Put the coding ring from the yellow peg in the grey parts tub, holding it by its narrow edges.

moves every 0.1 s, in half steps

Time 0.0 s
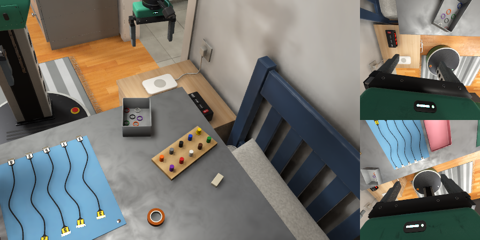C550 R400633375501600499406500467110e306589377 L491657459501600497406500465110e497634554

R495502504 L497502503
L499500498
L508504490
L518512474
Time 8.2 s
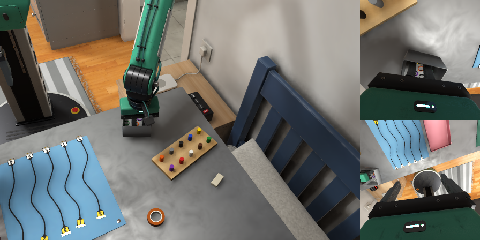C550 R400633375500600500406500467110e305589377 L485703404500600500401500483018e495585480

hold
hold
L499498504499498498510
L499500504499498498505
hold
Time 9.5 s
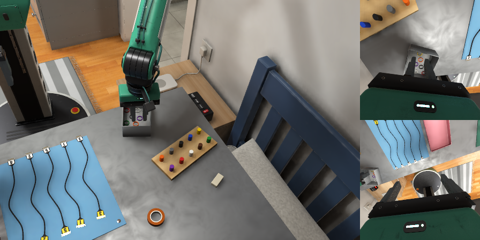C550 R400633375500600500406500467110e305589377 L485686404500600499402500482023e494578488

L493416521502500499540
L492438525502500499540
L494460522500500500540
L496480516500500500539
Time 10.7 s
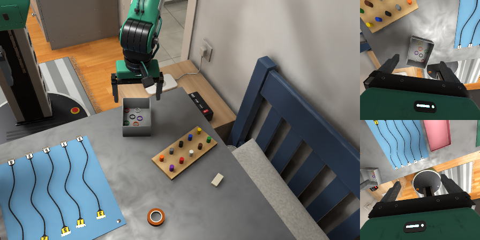C550 R400633375500600500406500467110e305589377 L483671409500600500402500483110e494573498

hold
hold
hold
hold
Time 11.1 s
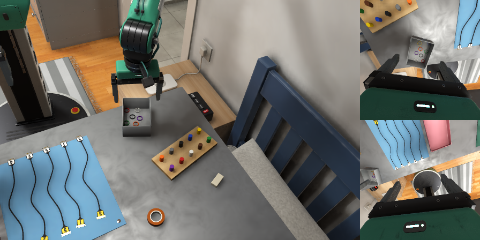C550 R400633375500600500406500467110e305589377 L483671409500600500402500483110e494573498

done
